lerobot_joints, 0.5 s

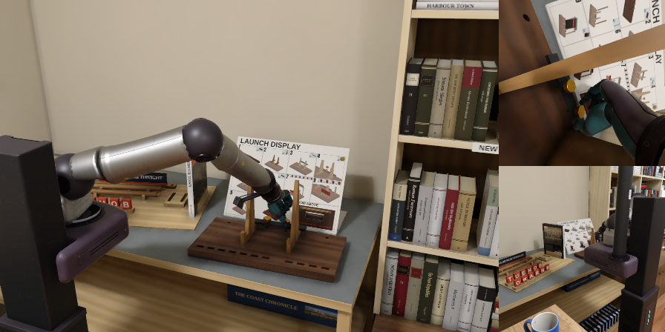R joints 75 73 49 82 -58 10 -45, 564 -397 69, 17 -42 -89, 92 40 -1, 18, tips 15 24 124, 15 69 125, 7 44 74, -10 40 66, -22 39 60. Torso joints 796. Base. Camera -788 -826 802, 86 35 -36, 38 -93 -1
{"j1.pos": 74.9, "j2.pos": 72.6, "j3.pos": 48.6, "j4.pos": 81.9, "j5.pos": -57.5, "j6.pos": 10.0, "j7.pos": -45.2, "grip.pos": 18, "thumb_x.pos": 15.1, "thumb_y.pos": 23.8, "thumb_z.pos": 123.9, "index_x.pos": 15.2, "index_y.pos": 69.4, "index_z.pos": 125.3, "middle_x.pos": 6.6, "middle_y.pos": 43.6, "middle_z.pos": 73.7, "ring_x.pos": -9.6, "ring_y.pos": 39.9, "ring_z.pos": 66.1, "little_x.pos": -21.6, "little_y.pos": 39.1, "little_z.pos": 59.5, "t1.pos": 795.9, "forward.pos": 0.0, "left.pos": 0.0, "turn_left.pos": 0.0}

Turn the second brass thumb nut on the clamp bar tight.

{"j1.pos": 86.1, "j2.pos": 90.5, "j3.pos": 72.4, "j4.pos": 76.8, "j5.pos": -57.9, "j6.pos": 29.9, "j7.pos": -84.2, "grip.pos": 19, "thumb_x.pos": 15.0, "thumb_y.pos": 23.9, "thumb_z.pos": 123.9, "index_x.pos": 15.2, "index_y.pos": 69.2, "index_z.pos": 125.2, "middle_x.pos": 6.5, "middle_y.pos": 43.2, "middle_z.pos": 74.0, "ring_x.pos": -9.7, "ring_y.pos": 40.3, "ring_z.pos": 65.5, "little_x.pos": -21.4, "little_y.pos": 39.1, "little_z.pos": 59.6, "t1.pos": 796.1, "forward.pos": -0.2, "left.pos": 0.0, "turn_left.pos": 0.0}
